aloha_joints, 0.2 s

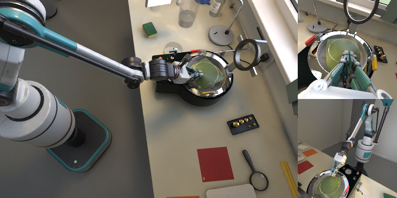R joints 47 41 139 16 37 161, 629 -580 1058, 66 -48 -58, -58 -81 0, 1. Torso joints 173. Camera 132 -656 1843, 31 22 -93, 60 -80 1
[0.819, 0.719, 2.421, 0.274, 0.638, 2.809, 0.01, 0.173]

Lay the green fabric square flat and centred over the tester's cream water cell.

[0.820, 0.717, 2.422, 0.274, 0.639, 2.809, 0.35, 0.173]
